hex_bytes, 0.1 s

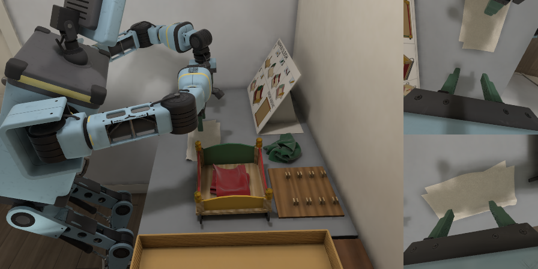R -49 675 1038, 1 100 1, -10 1 -99, 80. L -31 610 1218, 1 100 0, -100 1 2, 48. Base. Camera 1527, -4 58 81, 100 7 0

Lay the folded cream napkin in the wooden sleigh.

80E7F580A7FD7F27AF46C7EF7F67F17EC8058008A1800800800
